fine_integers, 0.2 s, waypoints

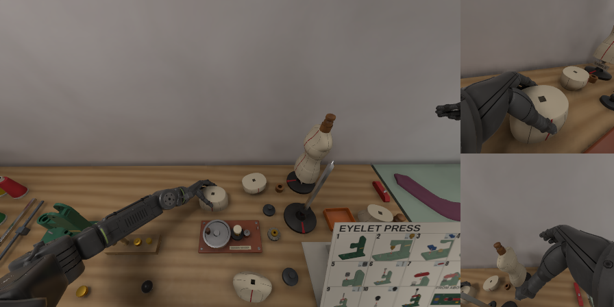R 541 -501 440, 12 80 -59, 99 -14 0, 81, tips 13 -19 99, 17 97 100, 3 98 100, -11 99 98, -24 96 80. L 529 109 54, -1 -74 -67, -100 2 -1, 76, tips 14 6 104, 18 -81 106, 3 -83 105, -11 -84 102, -24 -80 90. Base. Camera 133 4 719, 69 5 -72, 8 -100 0
54148,-50088,44035,-17885,-15509,-9140,8060,1283,-1931,9858,1746,9747,10043,310,9829,10044,-1086,9896,9754,-2374,9602,7972,52905,10862,5367,17092,-17455,7679,7565,1406,627,10442,1766,-8104,10610,313,-8292,10482,-1075,-8385,10220,-2363,-7957,9005,0,0,0

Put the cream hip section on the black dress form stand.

54207,-50076,44017,-17884,-15509,-9138,8060,1278,-1931,9857,1762,10095,9818,314,9831,10040,-1082,9911,9747,-2362,9563,8018,52578,11355,7882,17087,-17421,7662,6078,1206,-3373,10442,1675,-6435,10719,413,-6692,10382,-1036,-7773,10300,-2335,-7743,9108,2,-12,-1
